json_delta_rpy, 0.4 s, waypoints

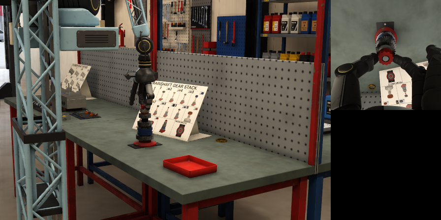R 454 322 200, 0 0 -100, -2 100 0, 30, tips 0 -29 175, 30 100 175, 0 25 177, -30 95 176. Camera -356 -1657 544, 41 89 -17, 91 -42 1

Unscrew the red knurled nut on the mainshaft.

{"arm": {"position": {"x": -1.9, "y": 0.8, "z": 0.2}, "rotation": {"roll": -0.2, "pitch": 0.2, "yaw": 10.9}, "grip": 0.22, "thumb": {"thumb_x": 0.0, "thumb_y": -1.1, "thumb_z": 0.0}, "index": {"index_x": 0.0, "index_y": -0.1, "index_z": 0.1}, "middle": {"middle_x": 0.0, "middle_y": 0.6, "middle_z": 0.6}, "ring": {"ring_x": 0.0, "ring_y": 0.3, "ring_z": 0.0}}}
